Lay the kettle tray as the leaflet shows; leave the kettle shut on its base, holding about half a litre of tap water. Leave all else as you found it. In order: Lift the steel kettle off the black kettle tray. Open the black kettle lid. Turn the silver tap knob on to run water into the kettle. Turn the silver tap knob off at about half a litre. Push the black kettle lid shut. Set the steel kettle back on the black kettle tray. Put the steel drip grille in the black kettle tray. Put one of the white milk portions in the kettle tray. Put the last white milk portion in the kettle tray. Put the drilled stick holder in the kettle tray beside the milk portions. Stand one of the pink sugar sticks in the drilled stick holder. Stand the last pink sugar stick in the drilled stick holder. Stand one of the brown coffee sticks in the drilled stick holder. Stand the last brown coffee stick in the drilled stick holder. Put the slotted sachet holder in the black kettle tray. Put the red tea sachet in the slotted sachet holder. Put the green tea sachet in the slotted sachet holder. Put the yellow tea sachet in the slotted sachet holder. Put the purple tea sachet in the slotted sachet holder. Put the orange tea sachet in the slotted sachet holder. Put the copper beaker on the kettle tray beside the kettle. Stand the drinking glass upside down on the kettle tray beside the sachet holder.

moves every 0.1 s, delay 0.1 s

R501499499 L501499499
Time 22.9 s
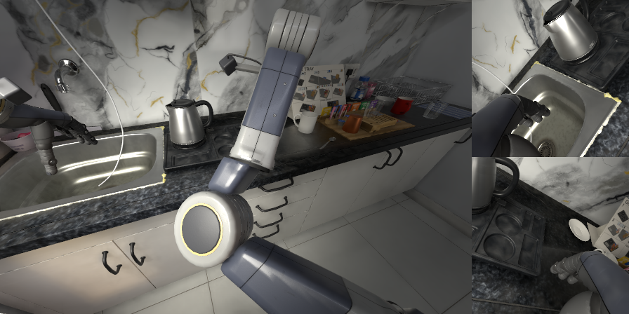C538 R517558359500600500503500600096t515488623i521606624m504606625r487607622l472604602e492560286 L401563333500600500497500400096t515512623i521394624m504394625r487393622l472396602e373561253

Rt507504501i500503499m500501500
Rt537527501i501509496m500509499r500504499
Rt557557487i503525486m500522495r499513495l497504497
Rt548581466i505530479m500538483r497528485l494509493
Rt508585454i504527478m500534480r496530480l490516486
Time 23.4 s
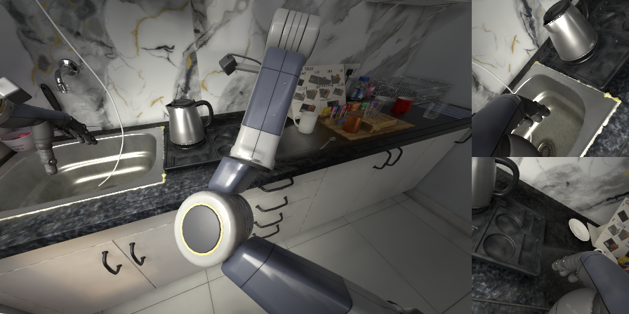C538 R517558359500600500503500600087t554514623i522616620m504618624r487612620l471605602e492560286 L401563333500600500497500400096t515512623i521394624m504394625r487393622l472396602e373561254

Rt485559465i503515485m501520484l491516485
Rt480529482i501505495m501508492r498509492l495507493
Rt489509496i500499501l498501498
Rt497502499i499482510m500490508r500496504l499500499
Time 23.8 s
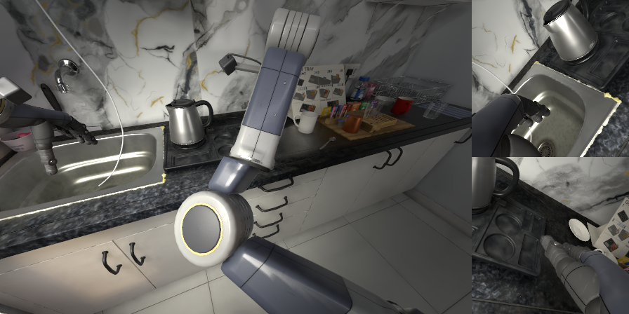C538 R517558359500600500503500600031t562600576i526640602m505651604r483642600l462620589e492560286 L401563333500600500497500400096t515512623i521394624m504394625r487393622l472396602e373561254

Rt502498502i498459510m500463517r502476514l501492504
Rt502497503i497450500m500443511r503453513l504473508
Rt503497502i498464492m500450498r503450502l506458502
Rm500471492r502465493l505466495
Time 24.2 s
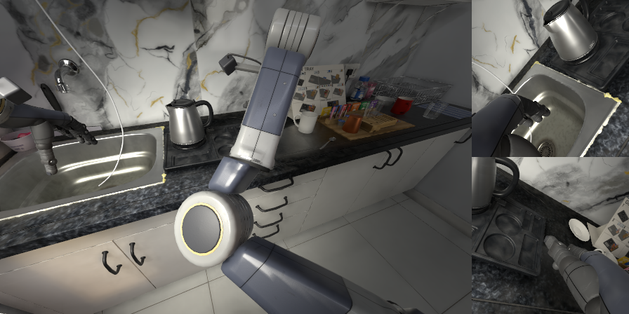C538 R517558359500600500503500600000t561600578i524597613m505613619r485615614l463605598e492560286 L401563333500600500498500400096t515512623i521394624m504394625r487393622l472396602e373561254

Rt503498500i500495497
Rt502497502r500493496l500495497
Rl500496497
Lm500502500
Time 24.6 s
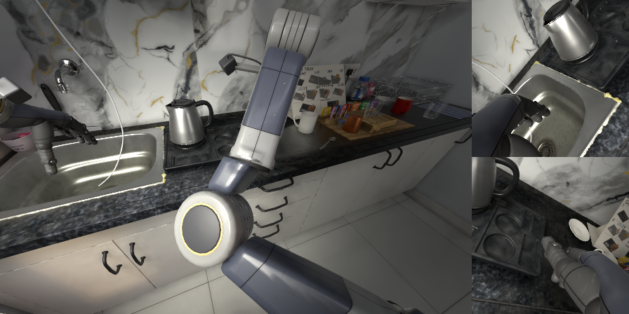C538 R517558359500600500503500600000t564597579i523581605m505585611r487580607l468571593e492560286 L401563333500600500498500400096t515512623i521394624m504394625r487393622l472396602e373561254

Li498500500m500519499r500511501l500502501
Li496500500m500544485r500542494l502524507
Li495500500m501554462r502563467l506554496
Lm502539457r503549448l507560468
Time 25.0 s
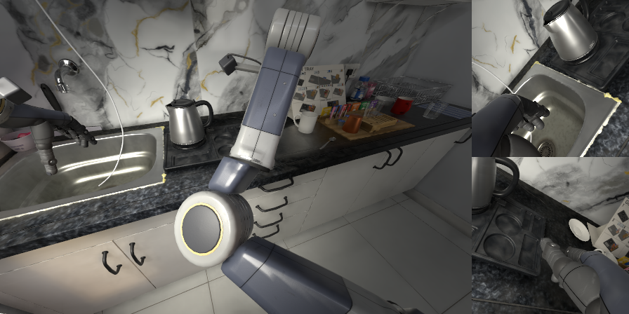C538 R517558359500600500503500600000t564596580i523581605m505585611r487578606l468568591e492560286 L401563333500600500498500400091t515512623i519394624m504418622r487412622l472403606e373561254

Li498500500m502516471r502521458l504536455
Ll501510466
Lm500501494l500500487
Lm500500495r500500498
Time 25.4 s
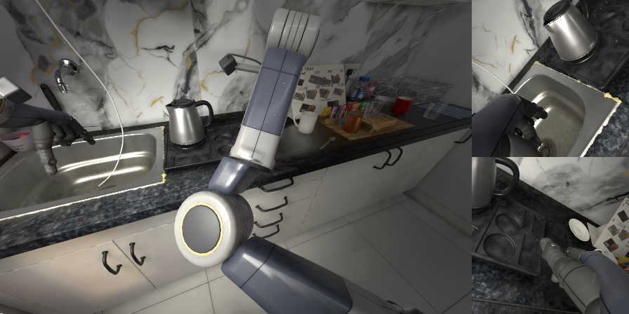C538 R517558359500600500503500600000t564596580i523581605m505585611r487578606l468568591e492560286 L401563333500600500498500400071t515512623i515395624m506456579r490461571l478462566e373561254

R501498499 L501497499r500500498l501500498
R501492499e500493500 L501491499r500500498e500493500
R501484498e500485500 L501484499r500500498e500485500
R502477498e501479501 L501477498l500499499e500480501
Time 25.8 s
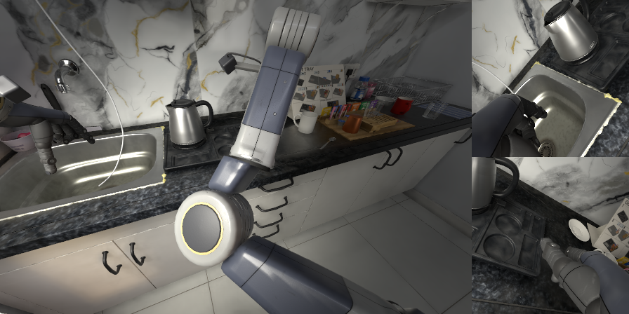C538 R517558359500600500503500600000t564596580i523581605m505585611r487578606l468568591e492559286 L401562333500600500497500400072t515512623i515394624m506456574r490461568l479462561e373561254

R502475498e501477501 L501474498e500478502
R501476499e501477501 L501475499r500499499l500499499e500477502
R501477499e500478501 L501477499e500478501
R501478499e500478500 L501478499e500478500
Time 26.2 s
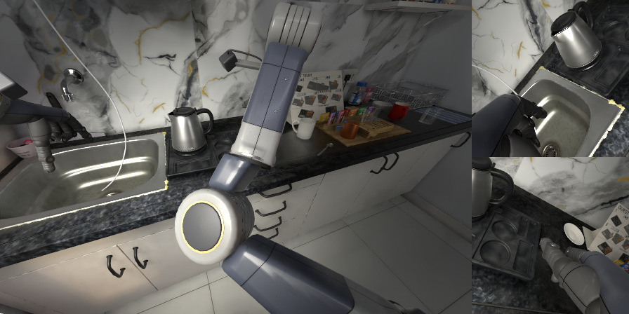C538 R517557359500600500503500600000t564596580i523581605m505585611r487578606l468568591e492559286 L401561333500600500497500400072t515512623i515394624m506456574r490460567l479461560e373560254

R501478499e500479500 L501478499e500479500
R501479499e500480500 L501479498e500480500
R501479499e500480501 L502479498e500480501
R501480499e500480500 L502479499e500480500
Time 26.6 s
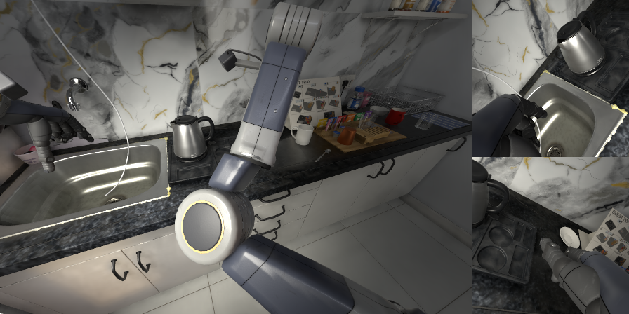C538 R517557359500600500503500600000t564596580i523581605m505585611r487578606l468568591e493559286 L401561333500600500497500400072t515512623i515394624m506456574r490460567l479461560e373560254

R501484499e499484500 L501483499e500484500
R501491498e499490499 L501491499e499491499
hold
R501500499
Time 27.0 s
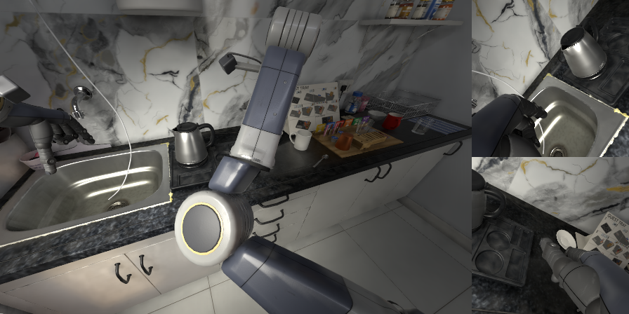C538 R517558359500600500503500600000t564596580i523581605m505585611r487578606l468568591e492560286 L401563333500600500497500400072t515512623i515394624m506456574r490460567l479461560e373561254

hold
hold
hold
Re503504505
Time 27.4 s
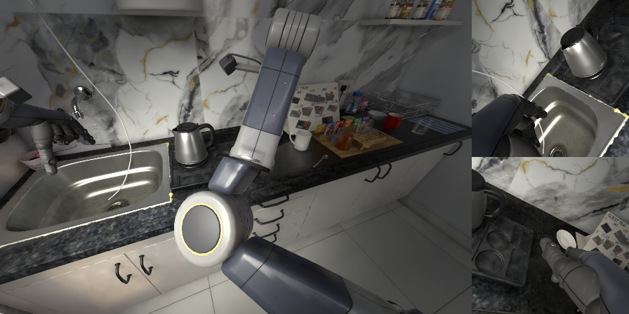C538 R517558359500600500503500600000t564596580i523581605m505584611r487578606l468568591e492560286 L401563333500600500497500400072t515512623i515394624m506456574r490460567l479461560e373561253

Re506510509
Re507512510
L501499499
Re503503504
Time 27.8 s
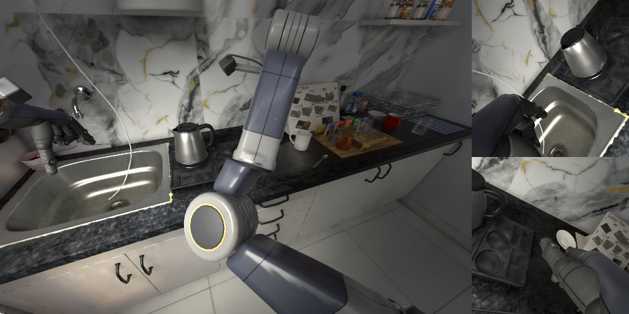C538 R517559359501600500503500600000t564596580i523581605m505584611r487578606l468568591e494564288 L401563333500600500497500400072t515512623i515394624m506456574r490460567l479461560e373561253

hold
hold
hold
B502499502
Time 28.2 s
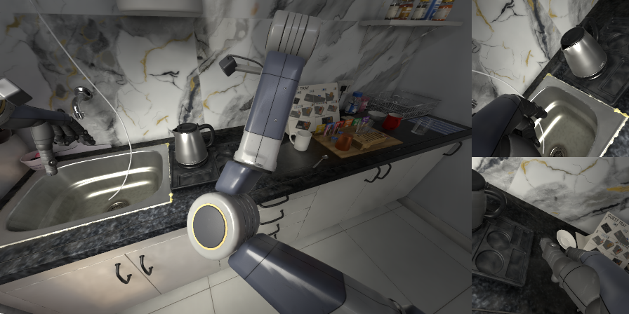C538 R517559359500600500503500600000t564596580i523581605m505584611r487578606l468568591e495564289 L401563333500600500498500400072t515512623i515394624m506456574r490460567l479461560e373561253

B510497510
B521493520
B531490530
B540488538
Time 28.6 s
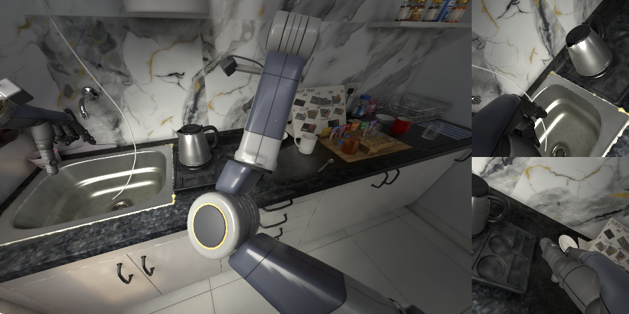C538 R517558360500600500503500600000t564596580i523581605m505584611r487578606l468568591e495565290 L401563333500600500498500400072t515512623i515394624m506456574r490460567l479461560e373561255

B547486545
B551484550
B553484552
B553485551
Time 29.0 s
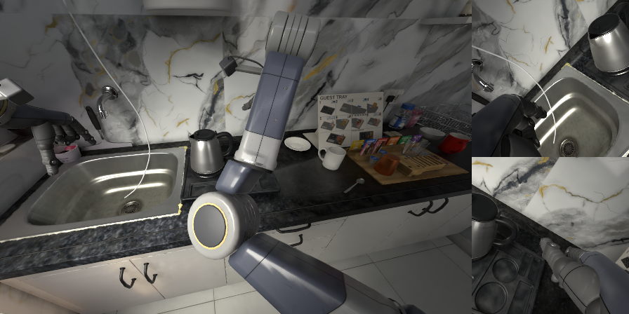C538 R517559360500600500503500600000t564596580i523581605m505584611r487578606l468568591e495564287 L401563333500600500498500400072t515512623i515394624m506456574r490460567l479461560e372561253

B550486548
B545487544
B537489537
B528491528
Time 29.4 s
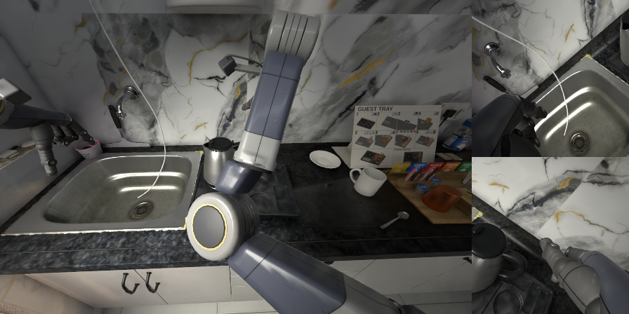C538 R516559359500600499502501600000t564596580i523581605m505584611r487578606l468568591e495564286 L400563332500600499498500400072t515512623i515394624m506456574r490460567l479461560e372561252

B518494518
B508497508
hold
hold
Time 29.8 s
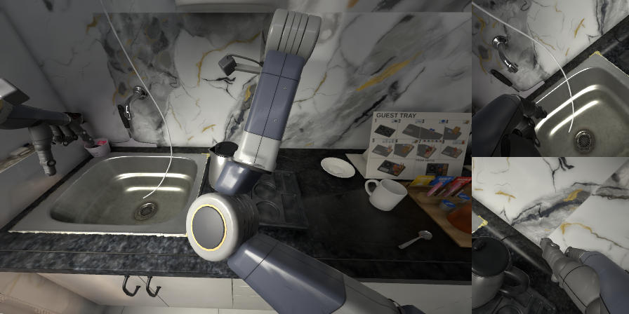C538 R516559359500600500502500600000t564596580i523581605m505584611r487578606l468568591e494564288 L400563332500600500498500400072t515512623i515394624m506456574r490460567l479461560e373561252

R500500499505501500500 L512502506500500498500t500493502i500507502 B500500500
R498503502510503499500 L525505516500500496500t500488502i500511502
R497505504514504498500 L536508523500500495500t500489501i500512501
R495505503517504498500 L543509525500499494500t500490500i500511500e507499529
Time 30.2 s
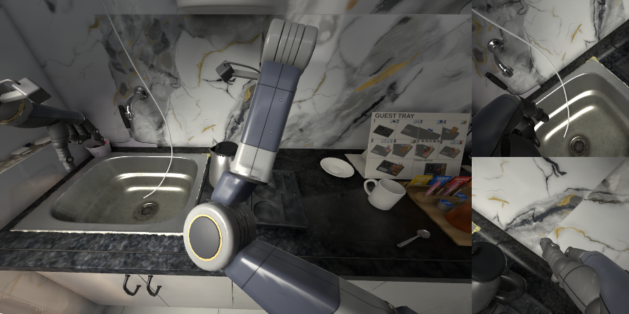C538 R516559360502600510505490599000t564596580i523581605m505584611r487578606l468568591e493568288 L407565337504600500498500400058t515503625i515404626m506456574r490460567l479461560e373562257

R495504501518505498500 L545508525500499493500t500491499i500510499e509497530
R495503500518505497500 L545508525500499493500t500490500i500511500e511499532
R494504501518504497500 L545509526500499493500t500489500i500512500e513501533
R494505502518504498500 L545509527501499492500t500489500i500512500e514504532
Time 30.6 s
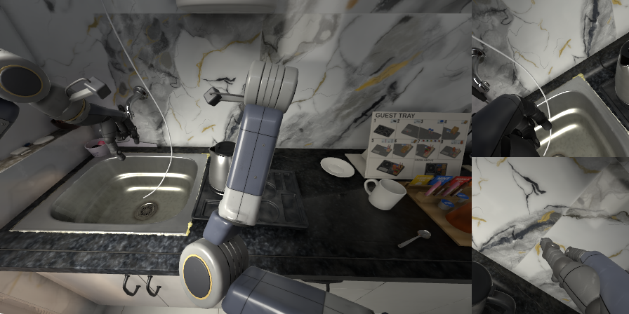C538 R513561362507593536511464592000t564596580i523581605m505584611r487578606l468568591e490583281 L427568349514599499499499400039t515491625i515418625m506456574r490460567l479461560e377561270

R495505502519505498500 L545509527501499492500t500490500i500505500e516506532
R495505502519505498500 L545509526501500493500t500501500e518504531
R494505502518505498500 L545509526501500493500t500492499i501512498m500500499r500500498l500500499e519503529
R495505502518505498500 L545509526500499493500t500498500i500503500m499500500r500500499
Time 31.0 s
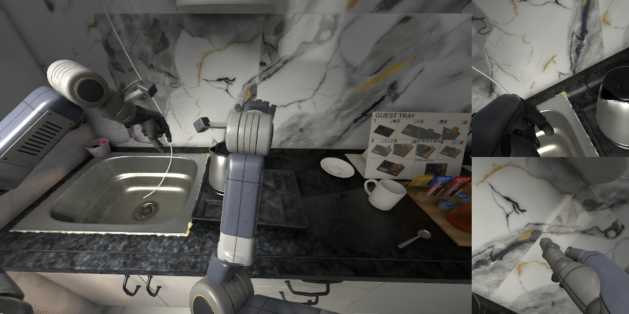C538 R511563365513579560516439578000t564596580i523581605m505584611r487578606l468568591e493601273 L447573361525597500499500400027t515483625i515426625m506456574r490460566l479461560e384562284

R495506502518505497500 L545510526500499493500m500500501
R495506503518505497500 L545510526501499493500t500499500m500500501r500500501
R495506504518505498500 L545509526501499493500l500500501e527505526
R494506503519505498500 L543508525501499493500t500499500e528505524
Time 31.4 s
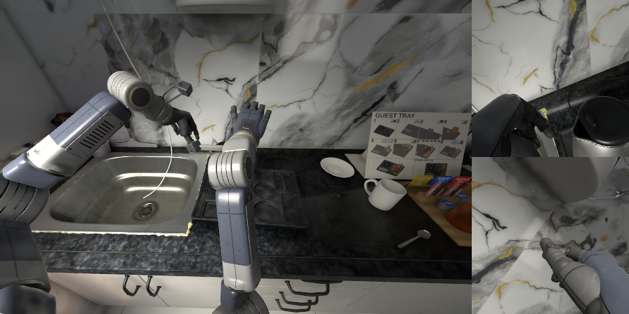C538 R508564367521560578518420557000t564596580i523581605m505584611r487578606l468568591e501616267 L466578373536593500500499400021t515479624i516429625m506456575r490460566l478461559e395564297

R494506503519505498500e522522492 L536507521501499494500e524506519
R494506504518504498500 L527506515500499495500e519505514
R494506504518504498500 L514503507l501500500
R495507504518505498500 L505500501501500499500
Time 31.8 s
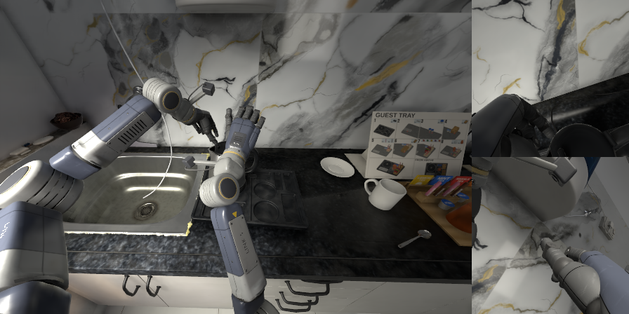C538 R505566369528535589518407531000t564596580i523581605m505584611r487578606l468568591e510626264 L480580382543590500501499400021t515479625i516429625m506456575r490460566l478461560e405565306

R494506504519505498500
R495506504519505498500
R495505504519505498500
R495506505519504498500
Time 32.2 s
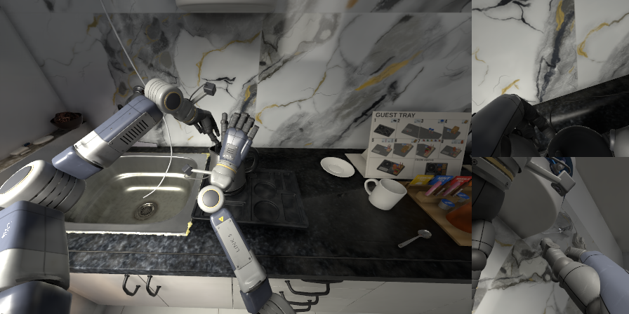C538 R503568372536509593516401503000t564596580i523581605m505584611r487578606l468568591e519630267 L481580382544590501502500400021t515479625i516429625m506456575r490460566l479461560e406566306

R496506506519503500500
R497507506519502501500
R499509506517500505500
R503512506515497508500
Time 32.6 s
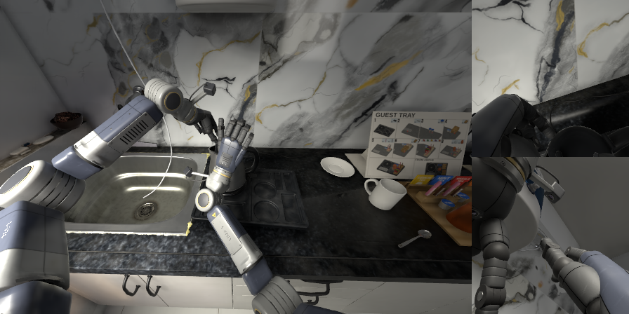C538 R500571374540482590515405474000t564596580i523581605m505584611r487578606l468568591e523628274 L481580382544590501502500400021t515479625i516429625m506456575r490460566l479461560e405566306

R507512505510493512500e497491508
R510511504505489514500
R511510502500488514500
R512510501497487514500
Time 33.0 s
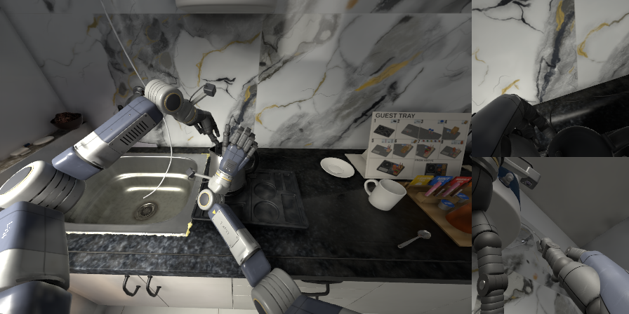C538 R503576377533478592536413466000t564596580i523581605m505584611r487578606l468568591e522626278 L481581382544590501502500400021t515479625i516429625m506456575r490460566l479461560e405566306

R512508500495487514500
R512508500495487513500
R513508500495487513500
R513508500495487513500
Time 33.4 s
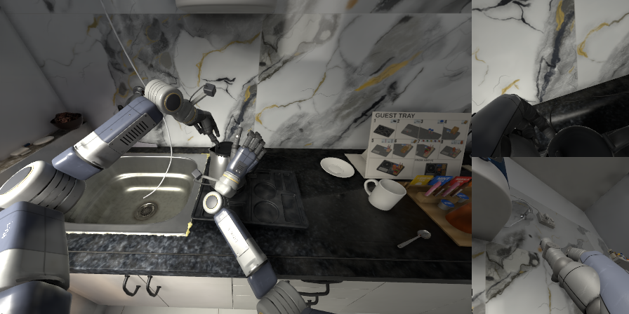C538 R507581378518490598558421481000t564596580i523581605m505584611r487578606l468568591e525630273 L481581382544590501502500400021t515479625i516429625m506456575r490460566l479461560e405566306

R513508501495487513500
R513508501495487513500
R513508501496487513500
R513508501496487512500
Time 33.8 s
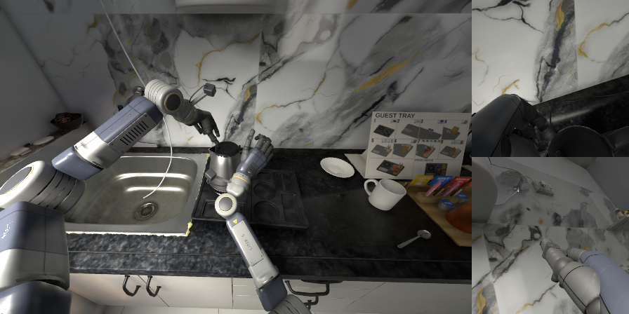C538 R512585379499499600575433500000t564596580i523581605m505584611r487578606l468568591e529634267 L481581382544590501502500400021t515479625i516429625m506456575r490460566l479461560e405566306

R514509501495487512500
R513509501495487513500
R513509501495487513500e504504490
R512509501495487513500
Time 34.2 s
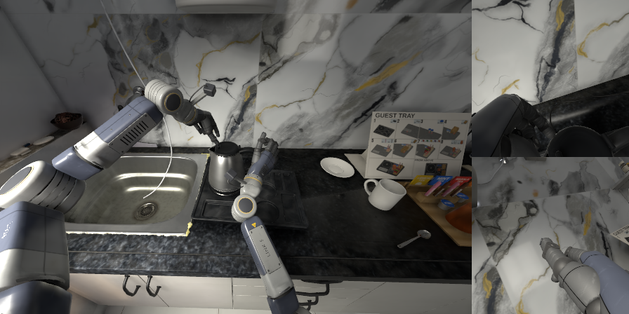C538 R516589380478504598584450521000t564596580i523581605m505584611r487578606l468568591e533637263 L481581382544590501502500400021t515479625i516429625m506456575r490460566l479461560e405566306

R512509501495487513500
R513509502495487513500
R513509502495487513500
R512508502495488512500
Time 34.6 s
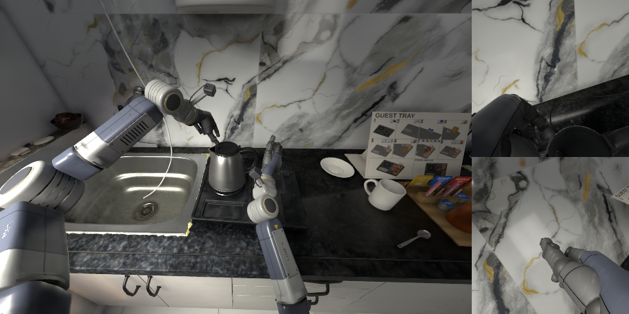C538 R520594381458505591586469541000t564596580i523581605m505584611r487578606l468568591e536639259 L481581382544590501502500400021t515479625i516429625m506456575r490460566l479461560e405566306

R508505500497493507500
hold
R500500499
hold
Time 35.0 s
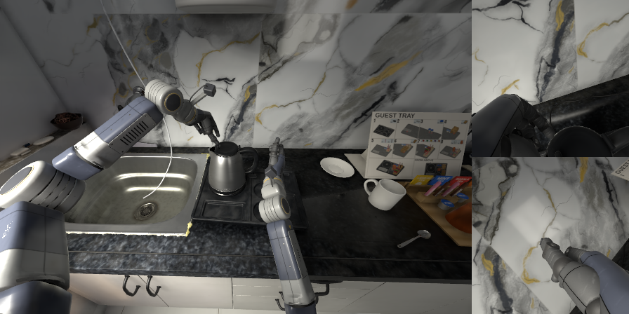C538 R523595381450504587584478549000t564596580i523581605m505584611r487578606l468568591e539640258 L481581382544590501502500400021t515479625i516429625m506456575r490460566l479461560e405566306

hold
hold
L501499498
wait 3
R506504500498494506500
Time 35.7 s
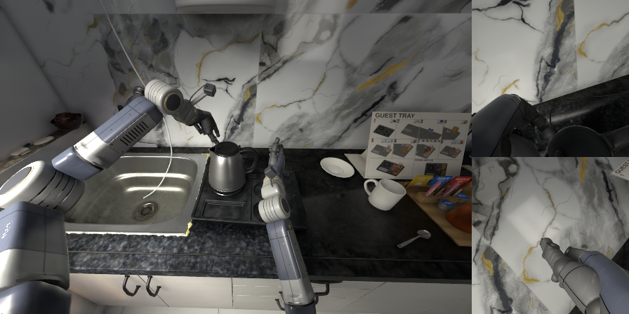C538 R523596382450504587584478549000t564596580i523581605m505584611r487578606l468568591e539640258 L481581382544590501502500400021t515479625i516429625m506456575r490460566l479461560e405566306

R511508502496488511500
R513510502495487513500
R512509502495487513500
R509507501497489511500
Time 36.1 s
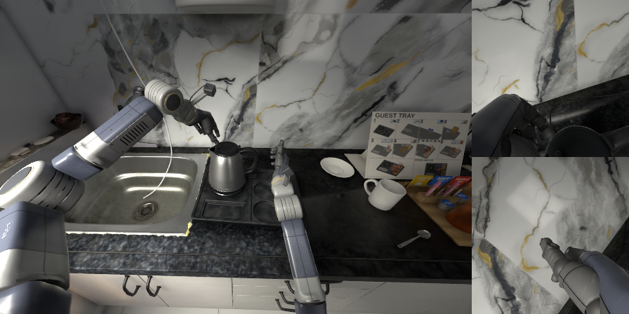C538 R526599382437501578577494563000t564596580i523581605m505584611r487578606l468568591e543640258 L481581382544590501502500400021t515479625i516429625m506456575r490460566l479461560e405566306

R507505500498492508500
R503503499498495504500
R501501499
hold
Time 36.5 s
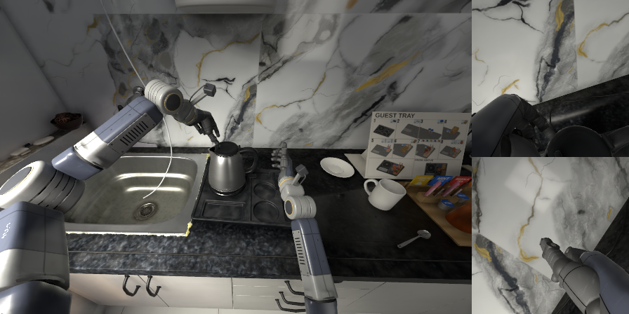C538 R528601383429497571571503571000t564596580i523581605m505584611r487578606l468568591e549640259 L481581382544590501502500400021t515479625i516429625m506456575r490460566l479461560e405566306

hold
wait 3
Re492500501
Re486499501
Re484499501
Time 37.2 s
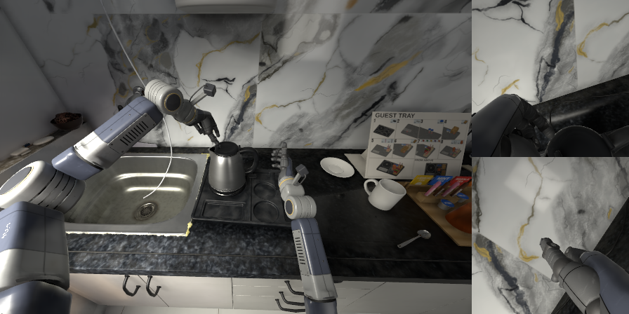C538 R528601383429497571571503571000t564596580i523581605m505584611r487578606l468568591e548640259 L481581382544590501502500400021t515479625i516429625m506456575r490460566l479461560e405566306

Re484498501
Re484497501
Re484497501
Re483497501
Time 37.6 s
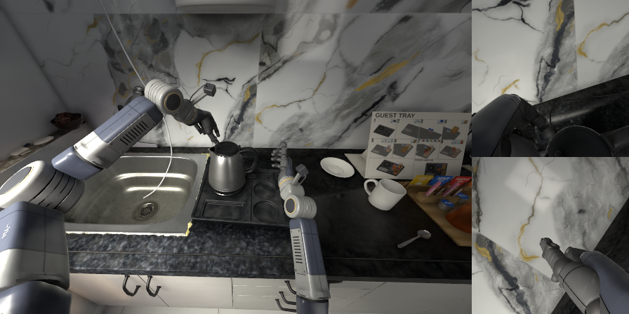C538 R528601383429497571571503571000t564596580i523581605m505584611r487578606l468568591e541640259 L481580382544590501502500400021t515479625i516429625m506456575r490460566l479461560e405566306

Re482496502
Re481495502
Re480494502
Re478493503
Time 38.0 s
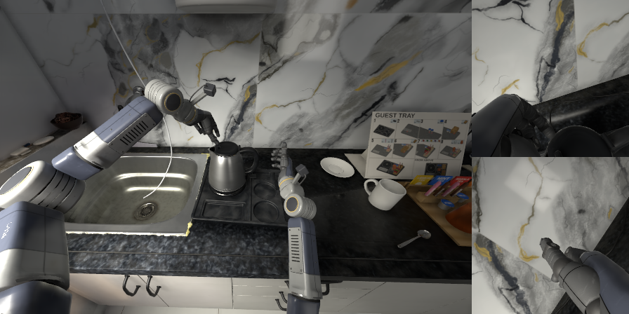C538 R528601383429497571571503571000t564596580i523581605m505584611r487578606l468568591e533638259 L481581382544590501502500400021t515479625i516429625m506456575r490460566l479461560e405566306

Re477491503
Re476490504
Re478489504
hold
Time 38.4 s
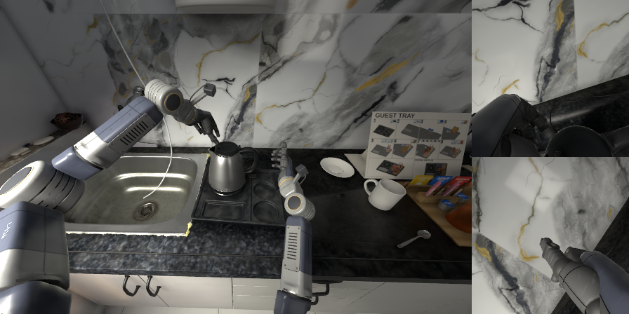C538 R528601383429497571571503571000t564596580i523581605m505584611r487578606l468568591e524635259 L481581382544590501502500400021t515479625i516429625m506456575r490460566l479461560e405566306

hold
hold
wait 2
R501499499
R501498500
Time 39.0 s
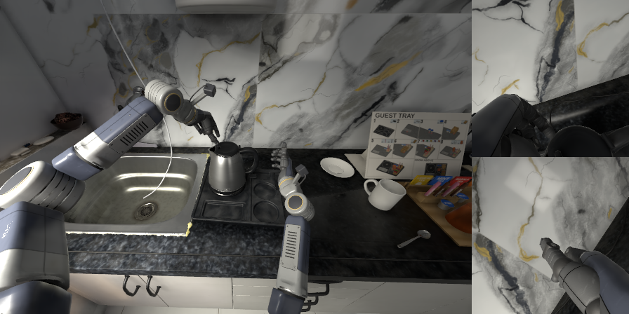C538 R528601383429497571571503571000t564596580i523581605m505584611r487578606l468568591e521633260 L481581382544590501502500400021t515479625i516429625m506456575r490460566l479461560e405566306

R501496500501500501500
R501493501e503501505
R502490502502500500500e507502507
R503487503e509502507
